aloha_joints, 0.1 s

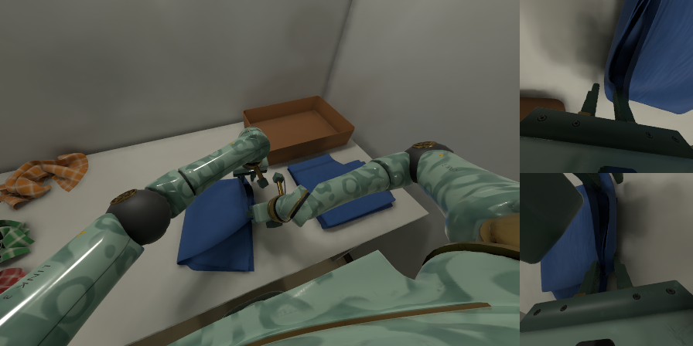R joints 63 48 -99 131 37 -69 120, 380 -94 32, 46 39 -80, 8 -92 -39, 26. L joints 71 -18 -81 48 78 -102 -89, 518 -114 34, 22 7 -97, 10 99 10, 26. Torso joints 319. Base. Head -20 52. Camera 144 -26 548, 58 -21 -78, -34 -94 0
[1.243, -0.307, -1.408, 0.845, 1.362, -1.777, -1.548, 0.24, 1.100, 0.840, -1.723, 2.292, 0.642, -1.204, 2.088, 0.24, 0.319, 0.000, 0.000, 0.000, -0.352, 0.900]

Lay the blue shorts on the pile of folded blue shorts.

[1.227, -0.292, -1.405, 0.898, 1.331, -1.716, -1.565, 0.24, 1.083, 0.917, -1.721, 2.317, 0.617, -1.145, 2.069, 0.24, 0.319, 0.000, 0.000, 0.000, -0.352, 0.900]
